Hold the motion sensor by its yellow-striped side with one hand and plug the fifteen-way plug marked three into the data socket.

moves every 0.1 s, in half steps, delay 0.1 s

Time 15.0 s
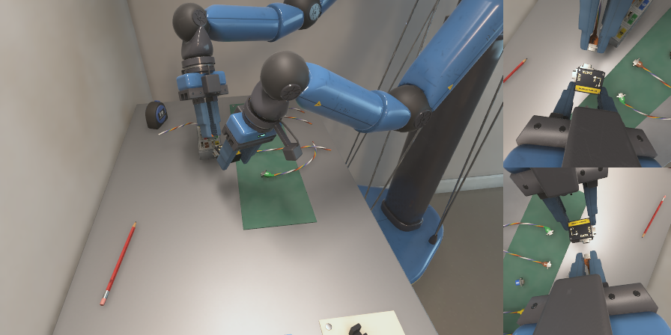C540 R480597396513588454424478439013e535552473 L491603382458588521576522561044e583584399

R509496487502492499500
R509502489
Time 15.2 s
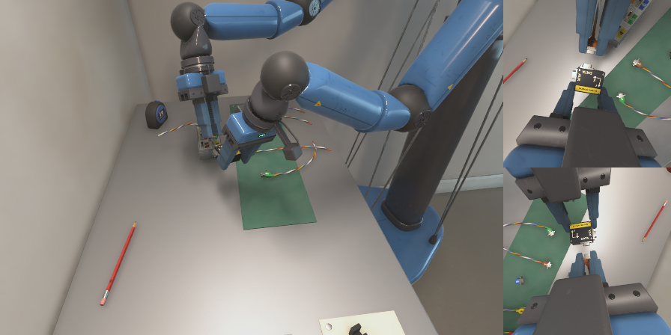C540 R481596395515588455427479435013e535549471 L491603382458588521576522561044e583584399

R508502490
R506502492
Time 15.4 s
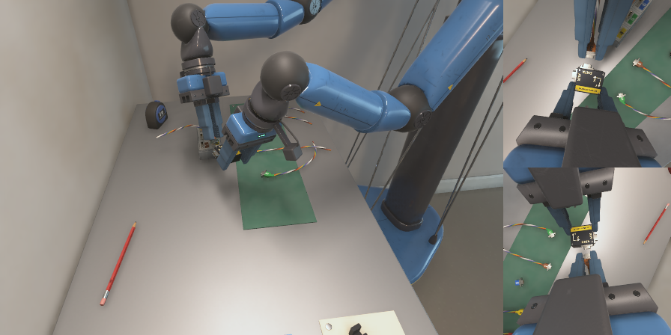C540 R482597393515588455427479435013e535548471 L491603382458588521576522561044e583584399

R505500495
R505502496
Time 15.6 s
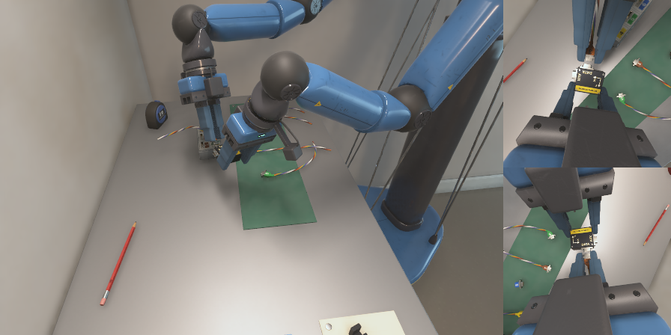C540 R482597393515588455427479435013e535548470 L491603382458588521576522561044e583584399

R505502496
R505500495 L499498502
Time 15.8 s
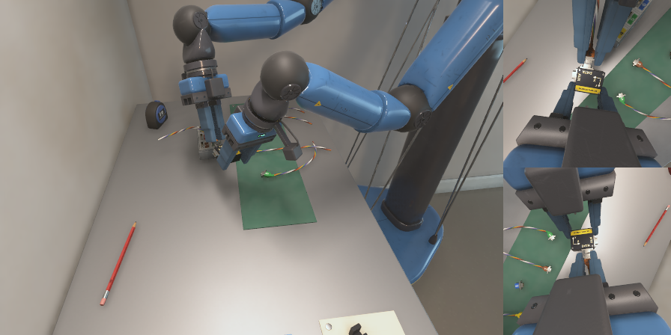C540 R483597392515588455427479435013e535548470 L491603382458588521576521561044e583584399

L499498502501502502500
R503498495498500501500 L499498504
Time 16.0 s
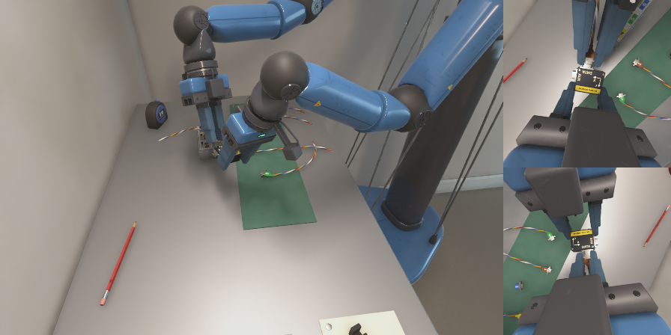C540 R483597392515588455427479435013e535548470 L491603382458588521576522561044e583584399

R500498494 L502500506
R498496494 L502500508502502499500
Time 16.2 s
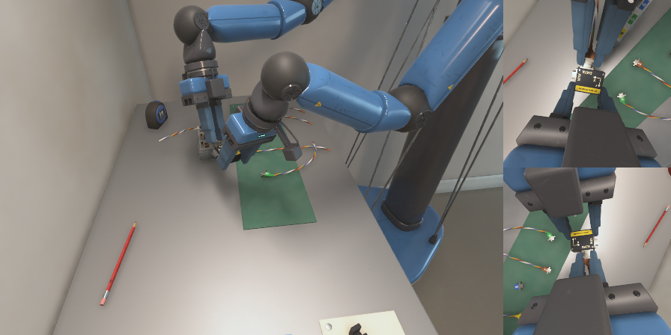C540 R483597392515588455427479435013e536548469 L491603382458588521576522561044e583584399

R498494492 L502500508
R498494492496502501500 L502502508
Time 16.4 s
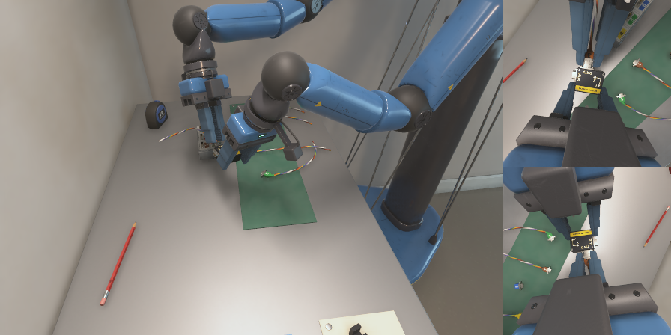C540 R483597392515588456427480435013e535547469 L491603382457588522576522562044e583584399

hold
hold
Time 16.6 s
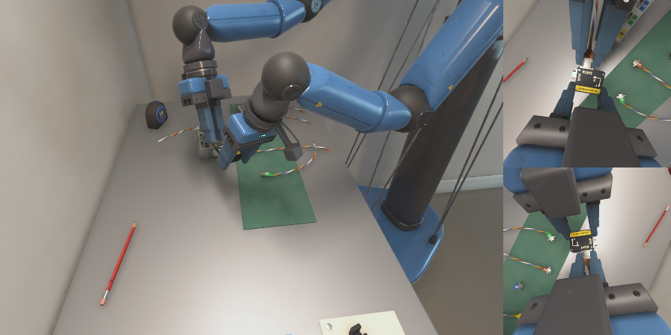C540 R483597391515588455427480435013e535546469 L491604382457588521576522562044e583585399

hold
R502496491494502502500 L502500508
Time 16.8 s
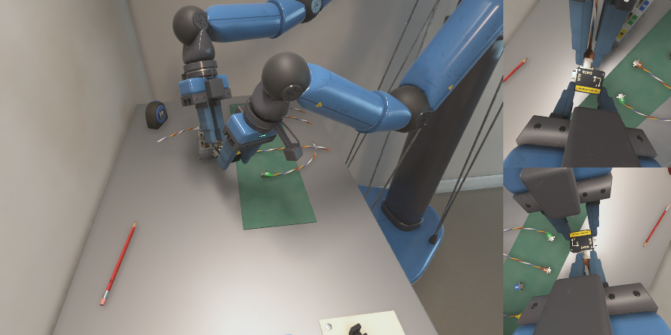C540 R483597391515588455427480435013e535547469 L491603382457588521576522562044e583585399

R504498491494506500500 L500498506
R508500492 L496496509501504502500
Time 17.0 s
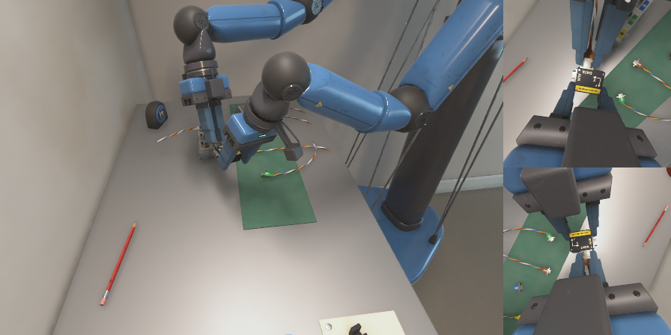C540 R483597391514588454426479436013e535548469 L491603382457588521576522562044e583585399

R510502491495502497500 L494496510
R514504490 L494494510
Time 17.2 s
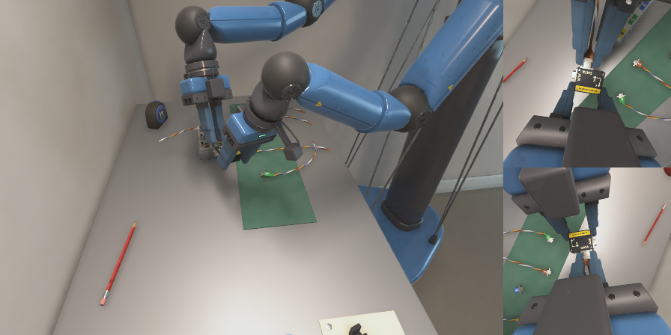C540 R483597391513587453425478438013e536549470 L491603382457588521576522562044e583584399

R515504488495498497500 L492494510503504503500
R515506486 L491494513
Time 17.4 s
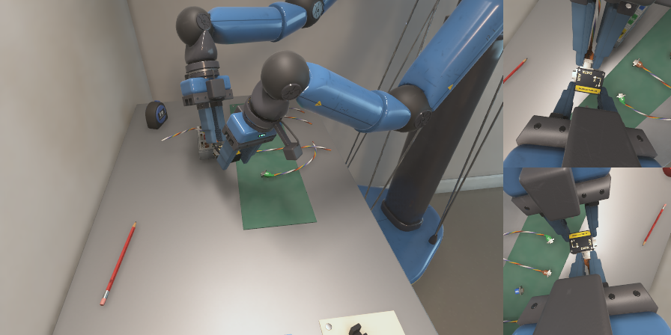C540 R483597391513587453424478438014e536550470 L491603382458588521576522561044e583584399

R517506485496498495500
R519504485 L491492513504504505500
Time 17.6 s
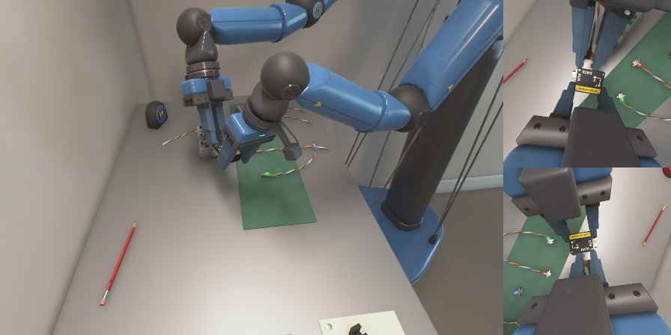C540 R483598391513587452424478438013e536550470 L491603382458588521576522561044e583584399

R519504485
L491492513
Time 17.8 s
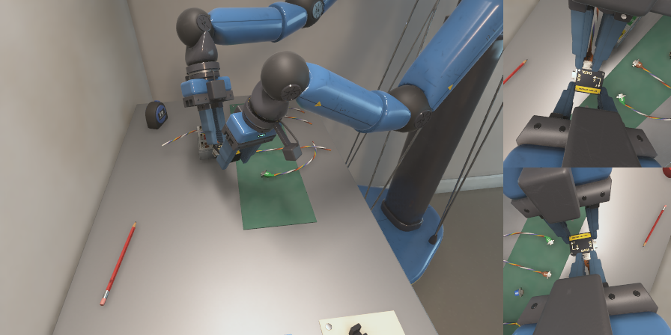C540 R483598390514587452424478439013e536550470 L491603382457588522576522561044e583584399

R517504487495496495500
hold
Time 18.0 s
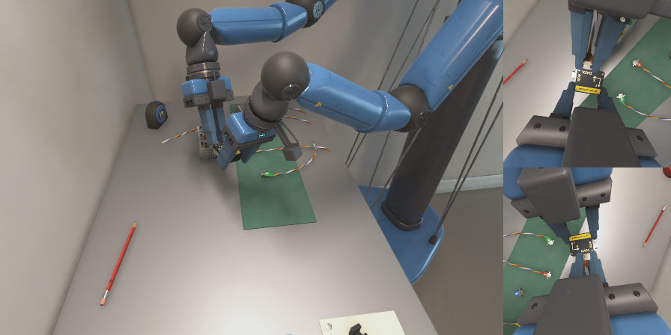C540 R484598390514587452424478438013e537550470 L491603382457588522576522561044e583584399

hold
R515506488497498497500 L491494513
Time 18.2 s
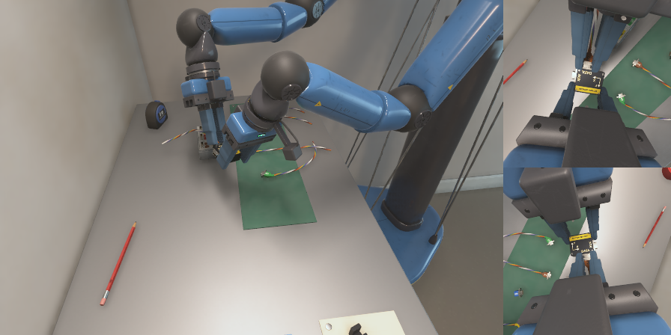C540 R484597390514586452424478438013e536550470 L491603382457588522576522561044e583584399

hold
hold
R515504488 L492494510501502504500
